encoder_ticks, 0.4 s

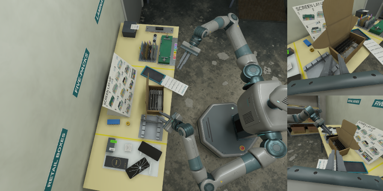R joints 79 87 -54 122 -63 53 -15, 533 -331 227, 56 67 -50, 77 -64 0, 6. L joints 79 27 -62 108 -118 71 33, 697 -32 124, 53 -55 -65, -71 -71 3, 22. Torso joints 503. Base. Camera 734 263 1360, 5 -34 -94, -100 6 -7
2948,3039,1436,3440,1332,2646,1879,6,2945,2350,1337,3273,700,2854,2418,22,503,0,0,2048

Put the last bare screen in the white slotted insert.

2948,3038,1436,3441,1332,2646,1880,8,2956,2318,1303,3330,551,3025,2683,22,503,0,0,2048
